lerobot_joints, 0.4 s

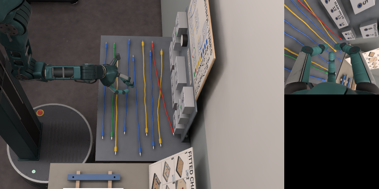R joints 7 -12 115 33 -74 49, 472 0 982, 77 -16 -62, 12 -91 39, 20, tips 0 -18 153, 16 9 153, -16 9 153. Torso joints 835. Base. Camera 426 -769 2428, 7 45 -89, 100 -3 6
{"j1.pos": 6.8, "j2.pos": -12.4, "j3.pos": 115.2, "j4.pos": 32.8, "j5.pos": -73.5, "j6.pos": 48.6, "grip.pos": 14, "thumb_x.pos": 0.0, "thumb_y.pos": -18.5, "thumb_z.pos": 152.6, "index_x.pos": 15.8, "index_y.pos": 9.1, "index_z.pos": 152.6, "middle_x.pos": -15.8, "middle_y.pos": 9.1, "middle_z.pos": 152.6, "t1.pos": 834.9, "forward.pos": 0.0, "left.pos": 0.0, "turn_left.pos": 0.0}

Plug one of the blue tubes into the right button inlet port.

{"j1.pos": 8.5, "j2.pos": -7.8, "j3.pos": 110.4, "j4.pos": 28.9, "j5.pos": -67.9, "j6.pos": 60.3, "grip.pos": 15, "thumb_x.pos": 0.0, "thumb_y.pos": -18.7, "thumb_z.pos": 153.0, "index_x.pos": 16.6, "index_y.pos": 10.0, "index_z.pos": 152.6, "middle_x.pos": -16.6, "middle_y.pos": 10.0, "middle_z.pos": 152.6, "t1.pos": 834.9, "forward.pos": 0.0, "left.pos": 0.0, "turn_left.pos": 0.0}
